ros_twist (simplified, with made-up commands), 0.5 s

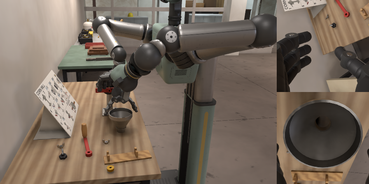R 329 6 125, 0 0 -100, -98 -22 0, 126, tips 0 -83 141, 23 83 141, 0 82 142, -23 83 142. L 390 409 391, 46 -60 -66, -55 39 -74, 38, tips 0 29 145, 23 -27 146, 0 -27 147, -23 -27 146. Base. Camera 406 1207 696, -13 -92 -36, -99 14 1

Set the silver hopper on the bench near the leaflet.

right_twist: {linear: {x: 0.000, y: 0.000, z: -0.017}, angular: {x: 0.00, y: 0.00, z: 0.00}}
right_gripper: {position: 0.126}
right_thumb: {thumb_x: 0.000, thumb_y: -0.001, thumb_z: -0.001}
right_index: {index_x: 0.000, index_y: -0.003, index_z: 0.002}
right_middle: {middle_x: 0.000, middle_y: -0.001, middle_z: 0.000}
right_ring: {ring_x: 0.000, ring_y: -0.005, ring_z: 0.003}
left_twist: {linear: {x: 0.000, y: 0.000, z: 0.000}, angular: {x: 0.00, y: 0.00, z: 0.00}}
left_gripper: {position: 0.038}
left_thumb: {thumb_x: 0.000, thumb_y: 0.000, thumb_z: 0.000}
left_index: {index_x: 0.000, index_y: 0.000, index_z: 0.000}
left_middle: {middle_x: 0.000, middle_y: 0.000, middle_z: 0.000}
left_ring: {ring_x: 0.000, ring_y: 0.000, ring_z: 0.000}
cmd_vel: {linear: {x: 0.000, y: 0.000}, angular: {z: 0.000}}
